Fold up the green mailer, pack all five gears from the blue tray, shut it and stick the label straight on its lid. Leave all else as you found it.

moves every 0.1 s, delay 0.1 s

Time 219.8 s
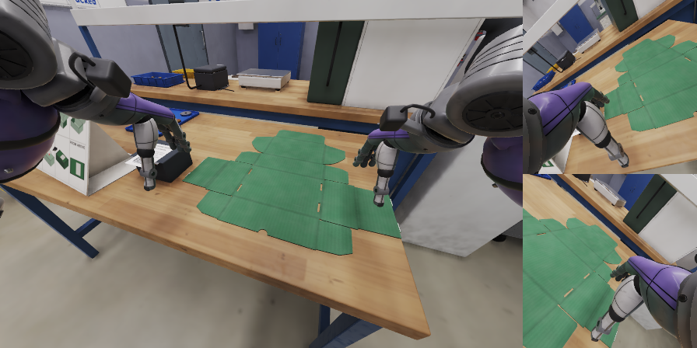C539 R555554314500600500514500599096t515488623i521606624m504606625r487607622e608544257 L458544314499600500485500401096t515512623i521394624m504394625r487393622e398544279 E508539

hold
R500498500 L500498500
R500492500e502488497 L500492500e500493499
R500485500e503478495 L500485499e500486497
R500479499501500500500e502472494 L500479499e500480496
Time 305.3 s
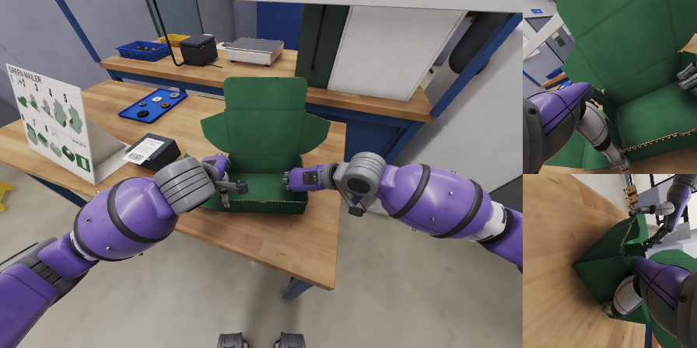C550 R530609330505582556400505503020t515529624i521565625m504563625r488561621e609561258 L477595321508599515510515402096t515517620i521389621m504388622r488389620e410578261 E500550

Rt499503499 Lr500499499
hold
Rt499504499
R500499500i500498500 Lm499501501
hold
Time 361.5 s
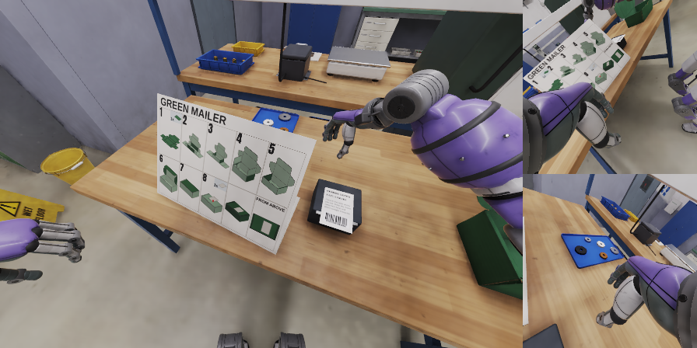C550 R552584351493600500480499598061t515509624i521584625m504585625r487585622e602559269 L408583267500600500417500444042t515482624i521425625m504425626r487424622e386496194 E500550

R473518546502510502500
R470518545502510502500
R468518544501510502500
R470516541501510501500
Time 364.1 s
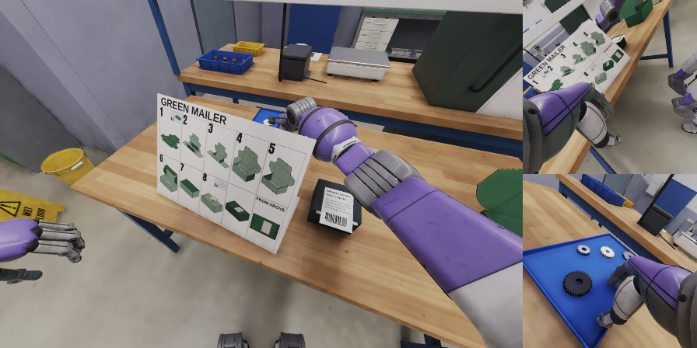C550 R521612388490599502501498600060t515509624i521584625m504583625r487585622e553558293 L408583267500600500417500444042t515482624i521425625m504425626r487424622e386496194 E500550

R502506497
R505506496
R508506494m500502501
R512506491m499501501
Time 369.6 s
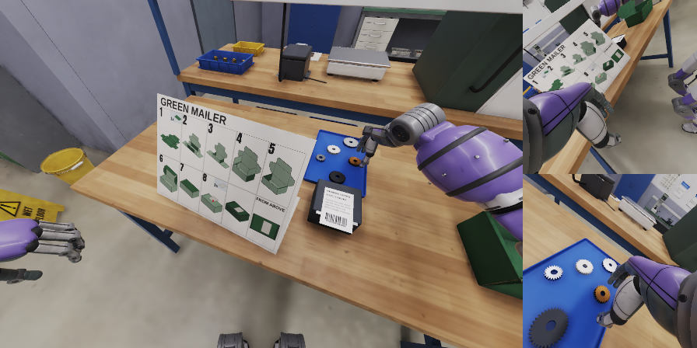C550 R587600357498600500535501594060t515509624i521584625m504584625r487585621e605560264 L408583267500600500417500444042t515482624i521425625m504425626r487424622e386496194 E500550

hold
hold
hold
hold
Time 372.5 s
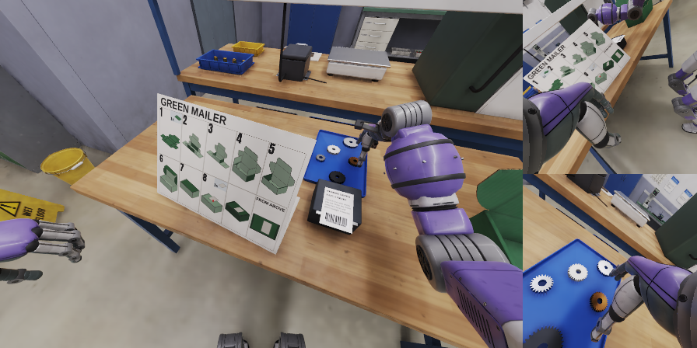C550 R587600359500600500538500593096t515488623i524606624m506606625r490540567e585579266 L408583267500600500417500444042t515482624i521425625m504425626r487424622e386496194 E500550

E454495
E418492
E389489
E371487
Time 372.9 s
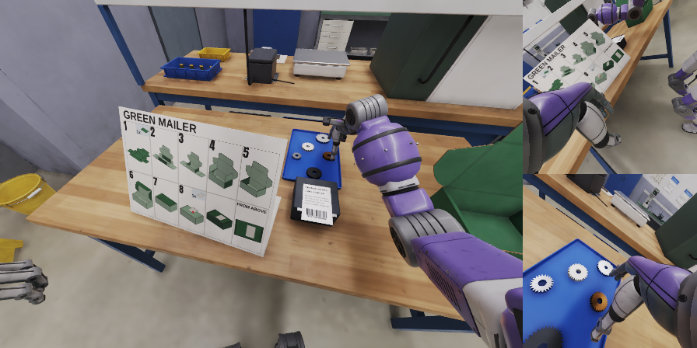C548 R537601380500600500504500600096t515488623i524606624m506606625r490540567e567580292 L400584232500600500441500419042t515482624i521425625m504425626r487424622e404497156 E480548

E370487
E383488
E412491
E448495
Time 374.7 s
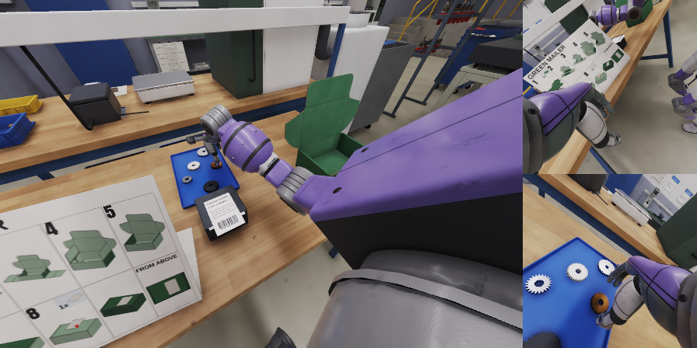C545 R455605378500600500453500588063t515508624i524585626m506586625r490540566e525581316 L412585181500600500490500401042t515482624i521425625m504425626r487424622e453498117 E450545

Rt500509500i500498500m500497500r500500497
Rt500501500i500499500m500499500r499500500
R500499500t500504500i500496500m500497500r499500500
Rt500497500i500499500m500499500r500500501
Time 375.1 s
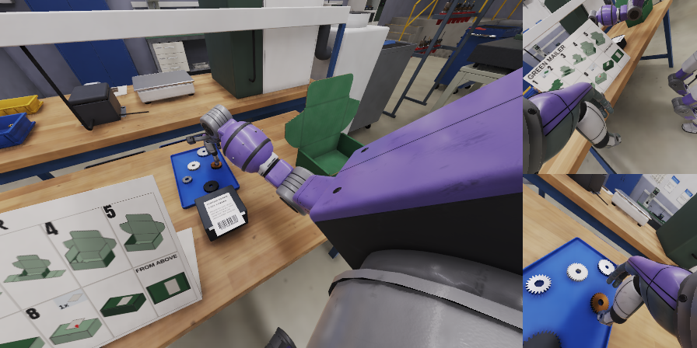C545 R455605378500600500453500588056t515513624i524583626m506584625r489540565e525581316 L412585181500600500490500401042t515482624i521425625m504425626r487424622e453498117 E450545

Rt500498500
hold
Ri500501500
hold
R501505500t500501500i500499500m500499500
R501514500i500499500
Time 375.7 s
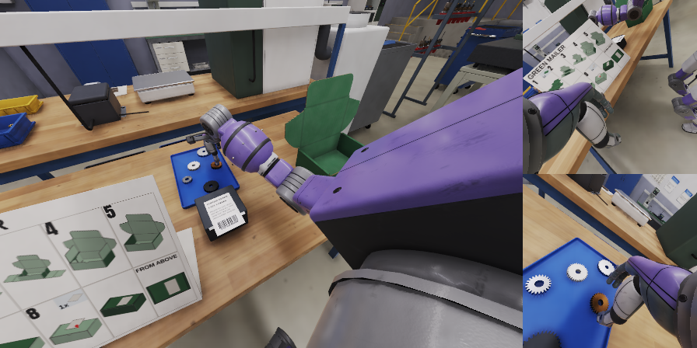C545 R455605378500600500453500588058t515510624i524583626m506584625r490540566e525581316 L412585181500600500490500401042t515482624i521425625m504425626r487424622e453498117 E450545

R500520500
R500521499
R500517499
R500511500
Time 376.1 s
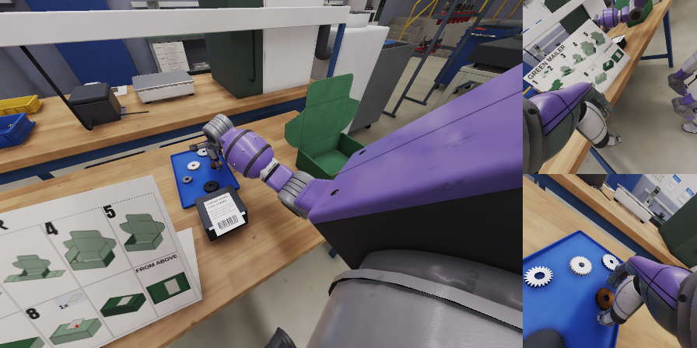C545 R455613378500600500453500588057t515511624i524583626m506583625r490540566e526583314 L412585181500600500490500401042t515482624i521425625m504425626r487424622e453498117 E450545

R500507500
hold
hold
Rt500505500i500495500m500495500
hold
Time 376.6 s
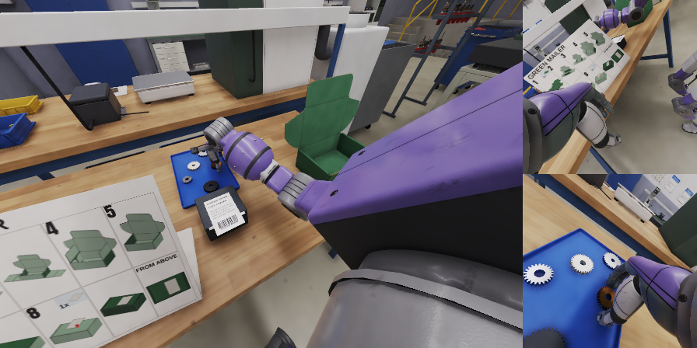C545 R455614379500600501453499588057t515511624i524582626m506582625r490540566e526583314 L412585181500600500490500401042t515482624i521425625m504425626r487424622e453498117 E450545

Ri500495500m500495500
Rt500505500i500496500m500497500
Ri500495500m500495500
Rt500505500i500495500m500495500
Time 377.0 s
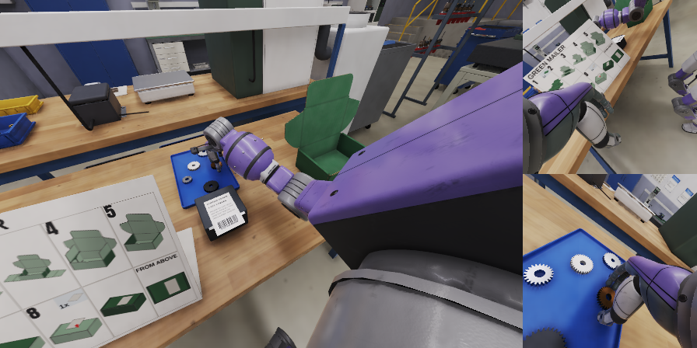C545 R455614379500600501453499588050t515512624i524579626m506577625r490540566e526583314 L412585181500600500490500401042t515482624i521425625m504425626r487424622e453498117 E450545

Ri500494500
Rt500505500m500501500
Rt500511500i500494500
Rt500512500i500494500
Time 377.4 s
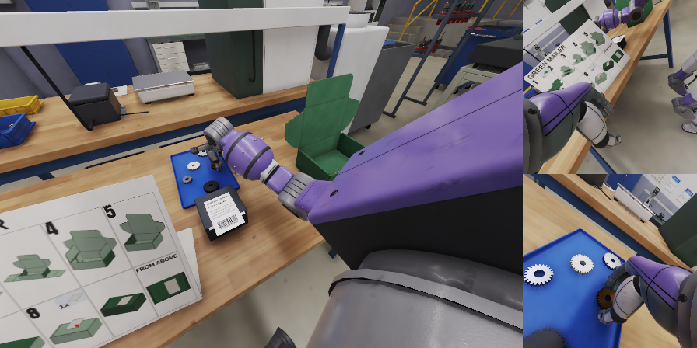C545 R455614379500600501453499588044t514515625i524574626m506575625r490540566e526583314 L412585181500600500490500401042t515482624i521425625m504425626r487424622e453498117 E450545

Rt501502500i499498500m500498500
Rt501505499i499496499m500495499r500500499
Rt501509498i499494498m500494498r500500497
Rm500495499
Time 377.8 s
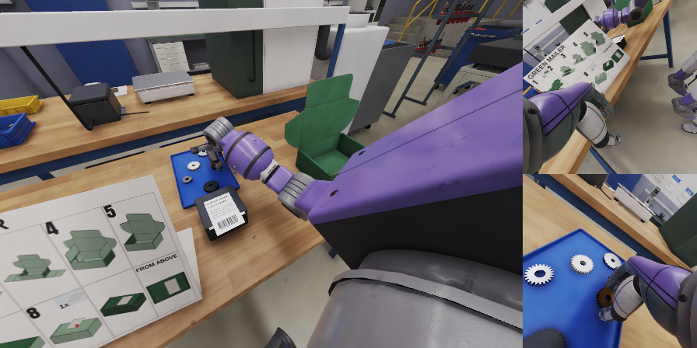C545 R455614379500600500453500588040t514517624i524571625m506572625r490540564e526583314 L412585181500600500490500401042t515482624i521425625m504425626r487424622e453498117 E450545

R500503500t501511498r500500497
R500500500t501511499r500500497
R500497500500500500500
R500494500m500496499r500500497
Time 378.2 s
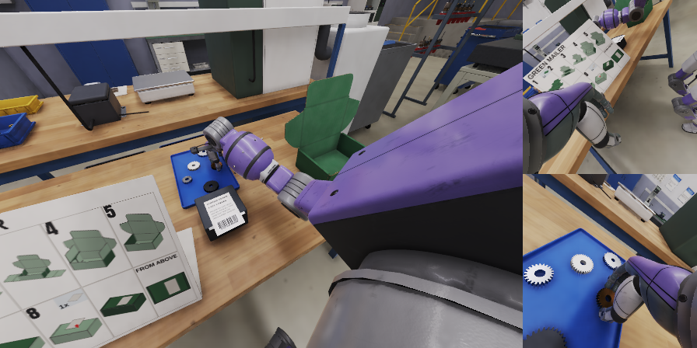C545 R455613378500600500453500588038t515518624i524571625m506572625r490540561e526583314 L412585181500600500490500401042t515482624i521425625m504425626r487424622e453498117 E450545

R500489500
R500484500i499495500r500501497
R500486501
R500492500
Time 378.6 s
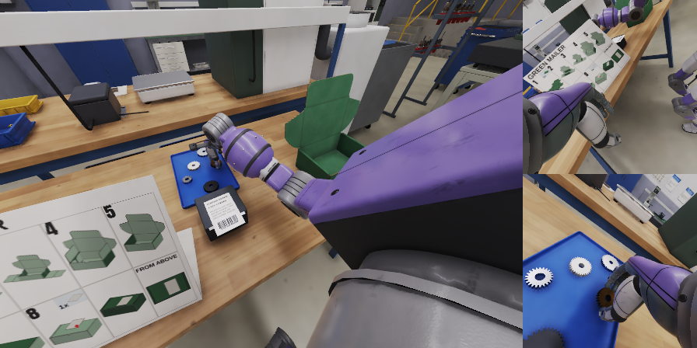C545 R455609378500600500453500588038t515518624i524571626m506572625r490541558e525582315 L412585181500600500490500401042t515482624i521425625m504425626r487424622e453498117 E450545

R500498500r500501499
hold
hold
R500490500
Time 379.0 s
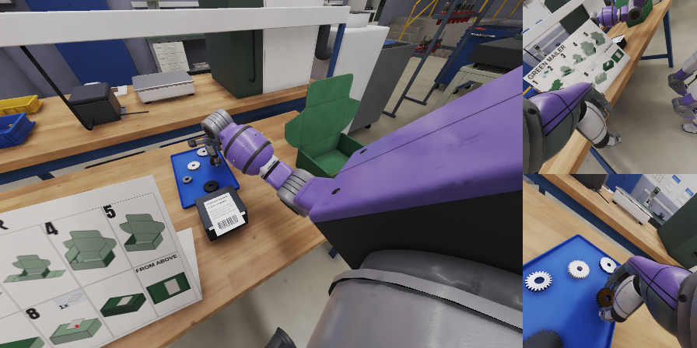C545 R455608378500600500453500588038t515518624i524571626m506572625r490542556e525582315 L412585181500600500490500401042t515482624i521425625m504425626r487424622e453498117 E450545

R502482499
R514482493500501500500
R527488486500502500500
R537492481500503500500
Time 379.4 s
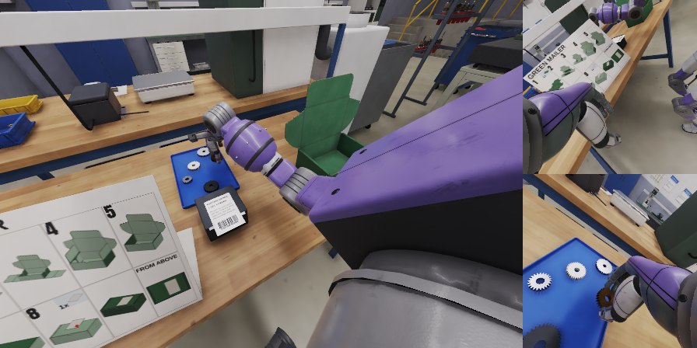C545 R461601375500600500454500589038t515518624i524571626m506572625r490542556e530582315 L412585181500600500490500401042t515482624i521425625m504425626r487424622e453498117 E450545

R542493478499503500500
R546493477499503499500
R545493478499503499500
R546493479499503499500
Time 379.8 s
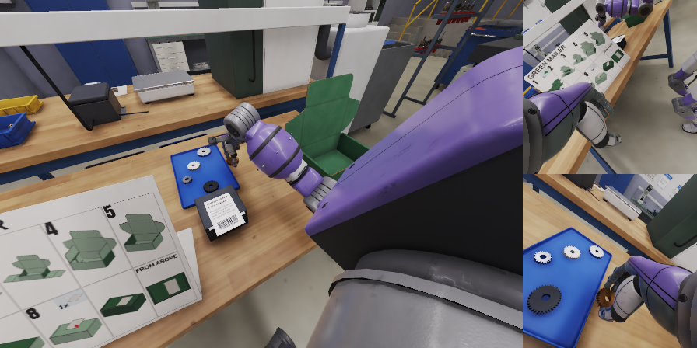C545 R482598365500600500459500591038t515518624i524571626m506572625r490542556e546586310 L412585181500600500490500401042t515482624i521425625m504425626r487424622e453498117 E450545

R548493480499503500500
R547493481500503500500
R547492482
R549492484499502499500t499510499m500495499r500501499
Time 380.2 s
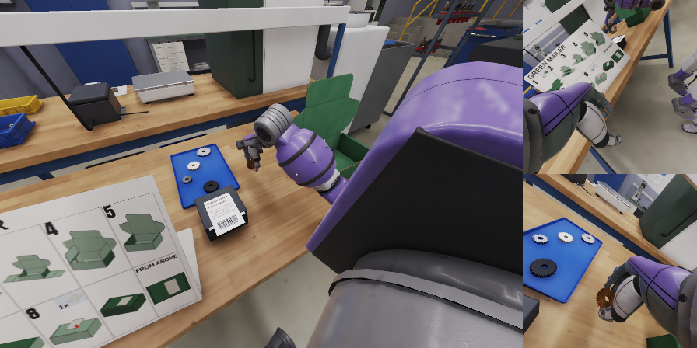C545 R501595357499600501462499592038t515518624i524571626m506572625r490542556e563588302 L412585181500600500490500401042t515482624i521425625m504425626r487424622e453498117 E450545

R549492488
R550492494
R551492500
R549492508500499499500
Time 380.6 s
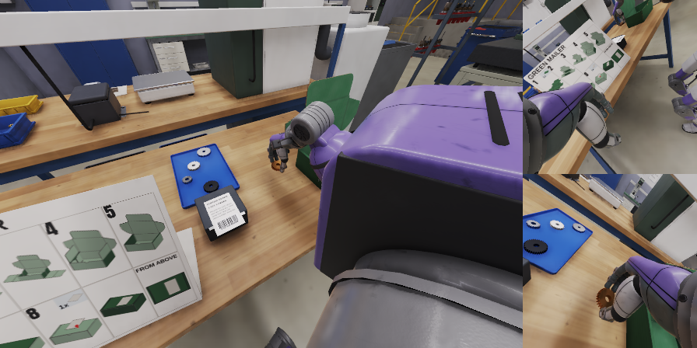C545 R519592355500600500463500593038t513518625i524571626m506572625r490543555e575587293 L412585181500600500490500401042t515482624i521425625m504425626r487424622e453498117 E450545

R549493514500497499500
R546494520500497500500
R544495524500496500500t502510498
R544497527500496499500
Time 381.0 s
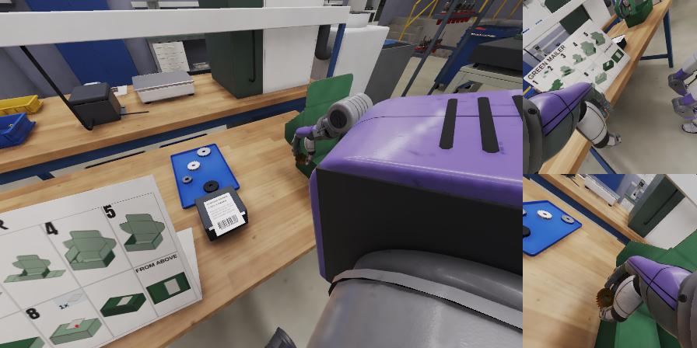C545 R542589364500600500457500590038t514518624i524571626m506572625r490543555e582584290 L412585181500600500490500401042t515482624i521425625m504425626r487424622e453498117 E450545

R543499528500496499500
R542500528500496500500
R540500528500495500500
R532500523500496499500
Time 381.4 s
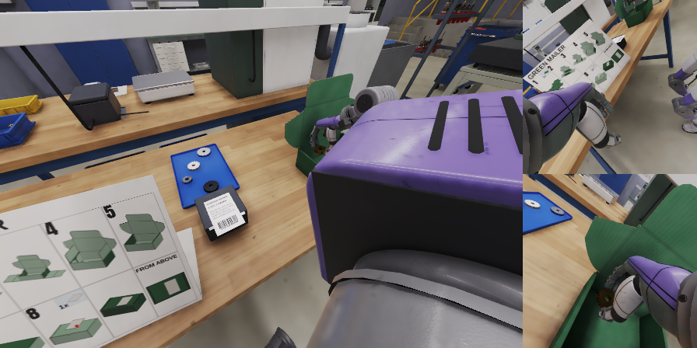C545 R557589375499600499452500588038t514518624i524571626m506572625r490543555e585578294 L412585181500600500490500401042t515482624i521425625m504425626r487424622e453498117 E450545

R522500516501497499500
R511500508
hold
R500499500
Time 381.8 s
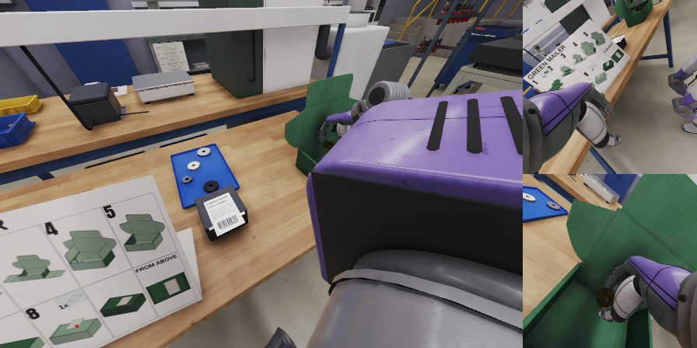C545 R563589379500600500449500586038t514518624i524571626m506572625r490543555e586576296 L412585181500600500490500401042t515482624i521425625m504425626r487424622e453498117 E450545

R500500500
R500503500
R500519499500501500500
R501537498
R501546498500501500500
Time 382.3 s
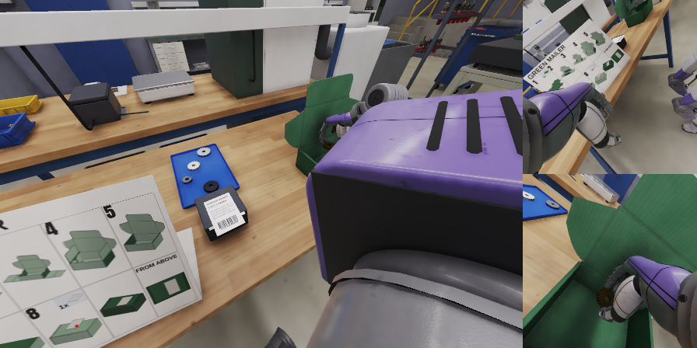C545 R563597379500600500450500587038t514518624i524571626m506572625r490543555e585579293 L412585181500600500490500401042t515482624i521425625m504425626r487424622e453498117 E450545

R500543499
R499535500t500510499i500495499
R500523500
R500511500
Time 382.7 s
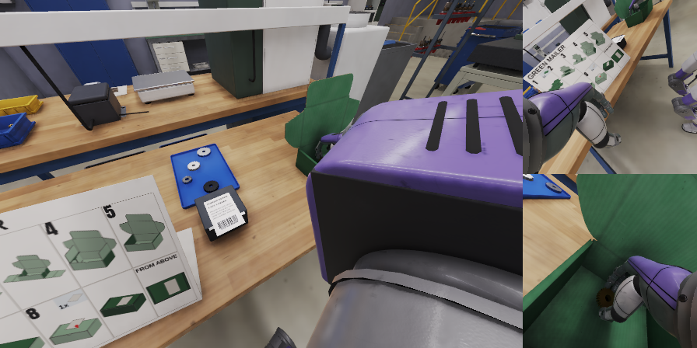C545 R563611379500600500451500587038t514518624i524571626m506572625r490543555e583584288 L412585181500600500490500401042t515482624i521425625m504425626r487424622e453498117 E450545

hold
hold
hold
R500501500t500505499i500497499m500497499e497502501
R500503500t501500500i500499500m500499500
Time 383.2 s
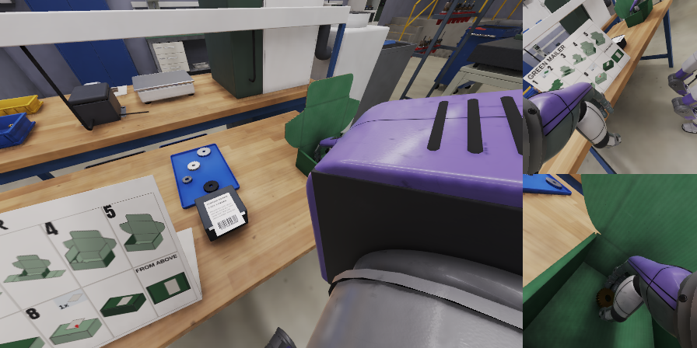C545 R563613379500600500451500587038t514518624i524571626m506572625r490543555e582584288 L412585181500600500490500401042t515482624i521425625m504425626r487424622e453498117 E450545

Rt500499500i500501500m500501500
R500499500t500499500i500502500m500502500
R500497500t500498500i500503500m500503500
R500497500t500498500i500503500m500503500
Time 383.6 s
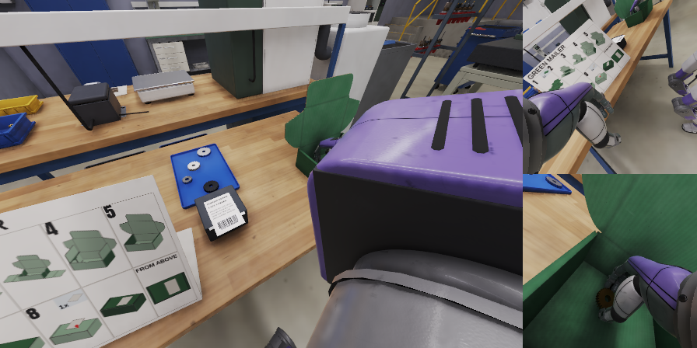C545 R563613379500600500451500587042t514516625i525573626m506574625r490543555e582585288 L412585181500600500490500401042t515482624i521425625m504425626r487424622e453498117 E450545

Rt500496500i499507500m500507500r500498504
R500499500t500499500m500507500r500497506
Rt501500500m500506500r500498508
Ri500501500
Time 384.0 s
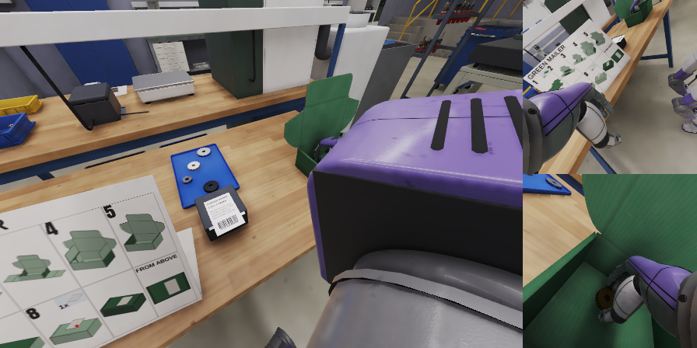C545 R563612379500600500451500587051t514513625i524579626m506580626r490541560e582584288 L412585181500600500490500401042t515482624i521425625m504425626r487424622e453498117 E450545

Rr500500504
Rm501501499
hold
R500496500r500500501
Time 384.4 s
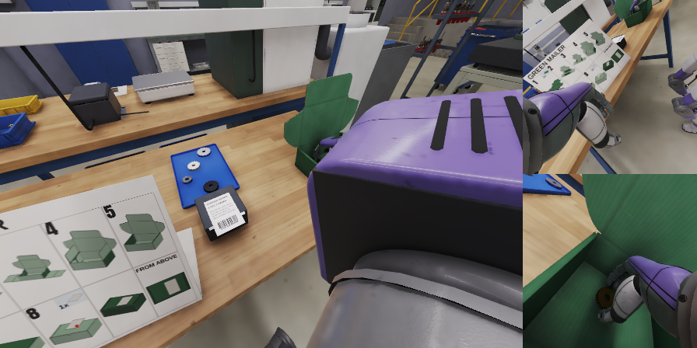C545 R563612378500600500451500587052t515514625i524580626m507582625r490540565e582584288 L412585181500600500490500401042t515482624i521425625m504425626r487424622e453498117 E450545

R500489500m500499500
R500477500
R500465500m499498501
R498458498
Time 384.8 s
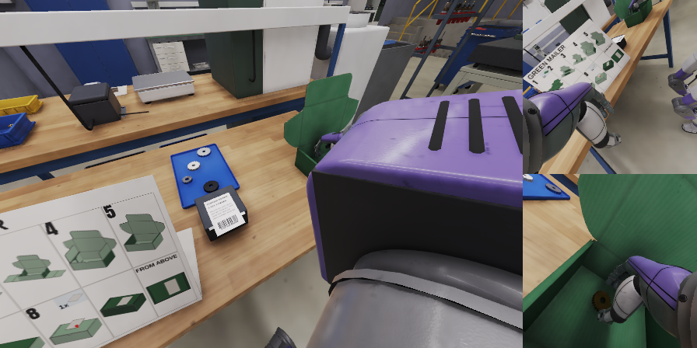C545 R563601378500600501451500587051t515514625i524580626m506580625r490540566e584582290 L412585181500600500490500401042t515482624i521425625m504425626r487424622e453498117 E450545

R495456495499499500500
R483468483499497500500
R470484470500495500500
R461496465500494500500
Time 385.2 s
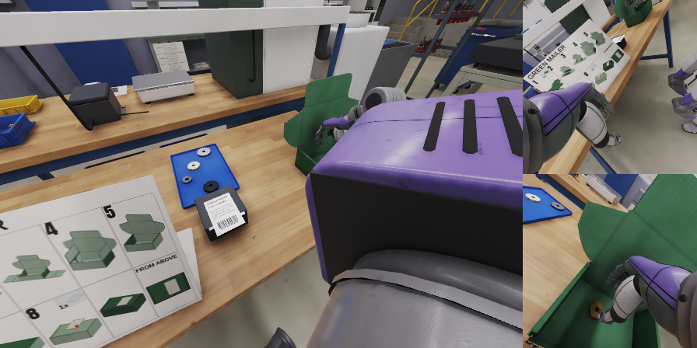C545 R556590372501600501448500585051t515514625i524580626m506580626r490540566e586580291 L412585181500600500490500401042t515482624i521425625m504425626r487424622e453498117 E450545

R457498465499493500500t500499500i500501500m500501500
R456500468499492501500t500493500i500507500m500507500e492511493
R454503469499491501500t500491500i500509500m500508500e490511495
R452506472499491501500t500493500
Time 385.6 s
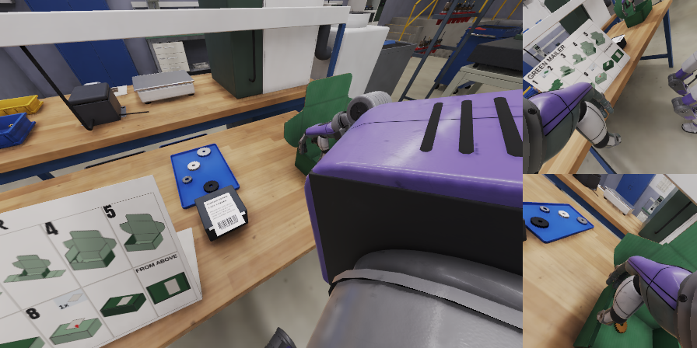C545 R538590358500600500438500579062t515508625i524586626m506586626r490540566e583584287 L412585181500600500490500401042t515482624i521425625m504425626r487424622e453498117 E450545

R452507477499490500500
R450508482500489500500m500501500
R448508487500488501500
R447508492500487501500
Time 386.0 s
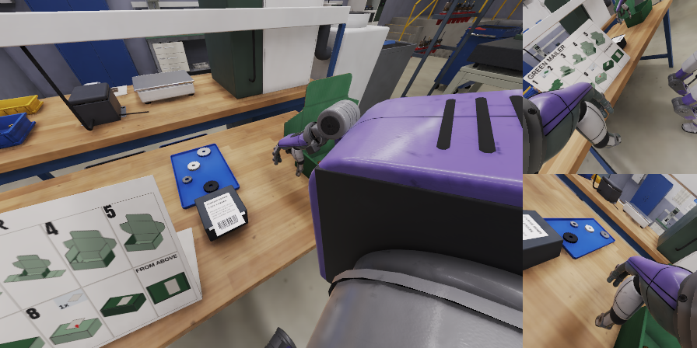C545 R514594349501600500425500567068t515505625i524589626m506588626r490540566e579585291 L412585181500600500490500401042t515482624i521425625m504425626r487424622e453498117 E450545

R446509495500487501500
R447509497500486501500e475500525
R447509499499486501500e471501525
R445508501500485501500e467499525
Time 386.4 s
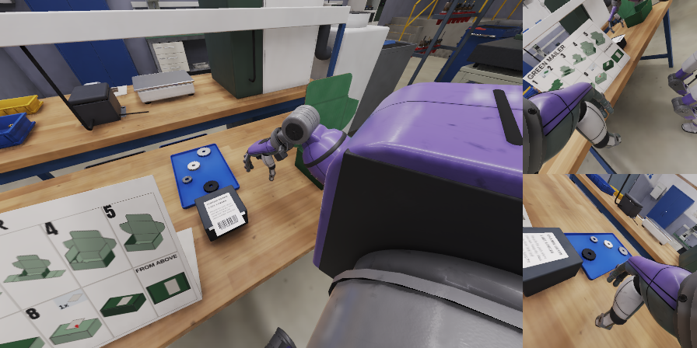C545 R491597348501600500414501550068t515505625i524589626m506588626r490540566e569585302 L412585181500600500490500401042t515482624i521425625m504425626r487424622e453498117 E450545

R445508502500485501500e464499523
R445508503500485501500e460499521
R445508503500485501500e457499518
R446507504501485501500e455498515
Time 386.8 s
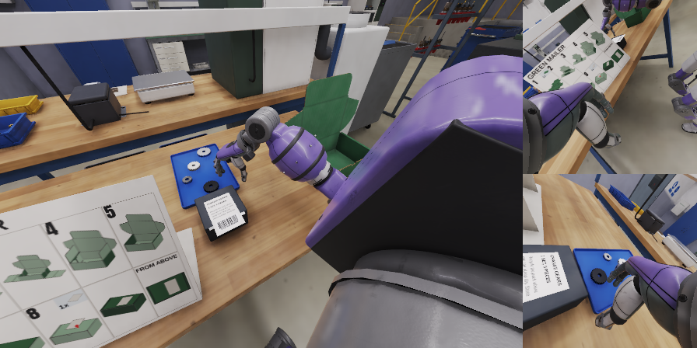C545 R468601349501600499405501530068t515505625i524589626m506588626r490540566e552584311 L412585181500600500490500401042t515482624i521425625m504425626r487424622e453498117 E450545

R446507504501485501500
R463504503500489501500
R485501502
hold
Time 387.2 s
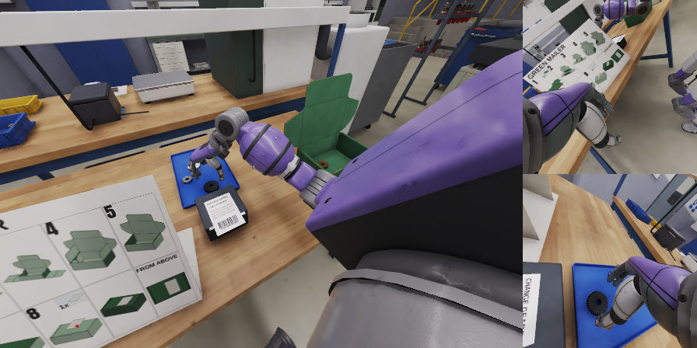C545 R456602350501600500402501518068t515505625i524589626m506588626r490540566e539583315 L412585181500600500490500401042t515482624i521425625m504425626r487424622e453498117 E450545

hold
R499515499t500501500m500499500
R498528498t500503500m500498500
R499529498t500507500i499497500m500496499r500500498
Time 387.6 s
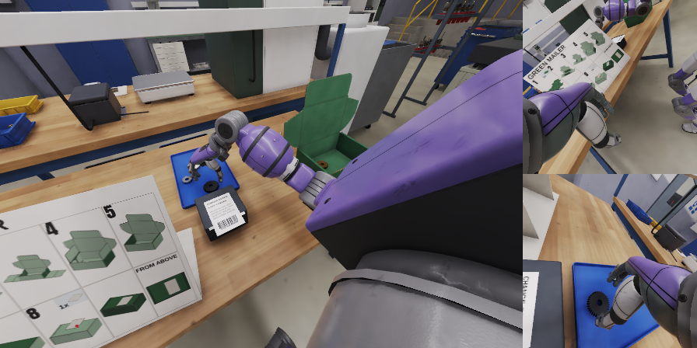C545 R456610349501600500402501518066t515507625i524589626m506587626r490540566e540584313 L412585181500600500490500401042t515482624i521425625m504425626r487424622e453498117 E450545

R500521500t500501500i500501500m500499500r500499500
R500514500t500498500i500499500m500502500r500500501
R500509500r500500501
R500505500
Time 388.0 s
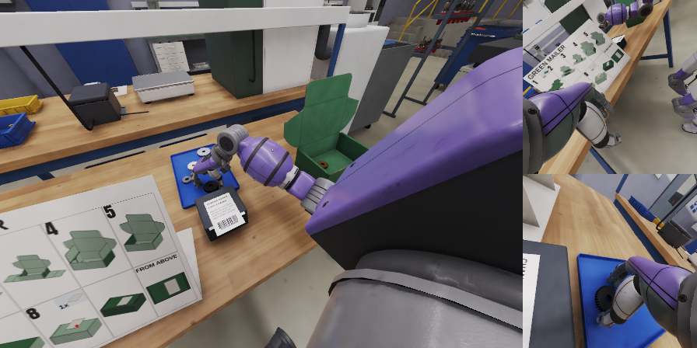C545 R455614350500600500402500518065t515507625i524588626m506586625r490540566e540586312 L412585181500600500490500401042t515482624i521425625m504425626r487424622e453498117 E450545

hold
Rt500504500i500496500m500495501
hold
Ri500496500m500495500
Rt500505500i500496500
Ri500496500m500495500
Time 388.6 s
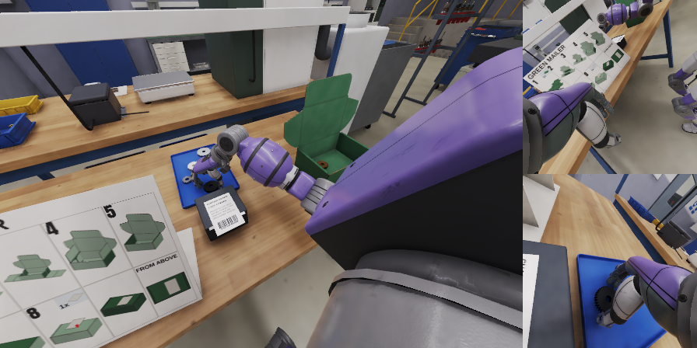C545 R455614350500600500402499518060t515508624i524584626m506583625r490540566e540586312 L412585181500600500490500401042t515482624i521425625m504425626r487424622e453498117 E450545

Rm500495500
Rt500505500i500495500
hold
Rt500510500i500490500m500495500
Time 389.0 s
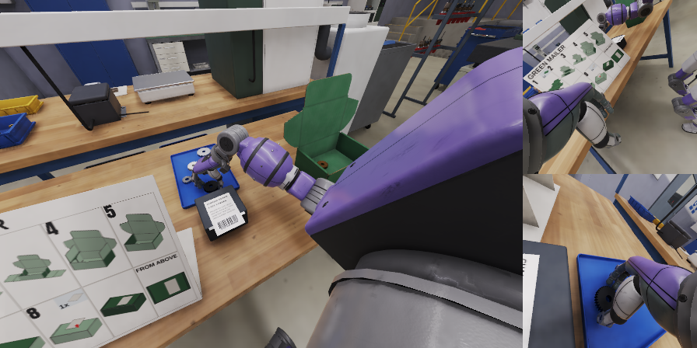C545 R455614350500600500402500518055t515510624i524582626m506578625r490540566e540586312 L412585181500600500490500401042t515482624i521425625m504425626r487424622e453498117 E450545

Rt500511500i500490500
Rt500506500i500495500m500501500
Rt500501500m500499500
Rt501505499i499498499m500496499r500500499
Rt501510499i499495499m500493499r500500497
R501503500t501511499
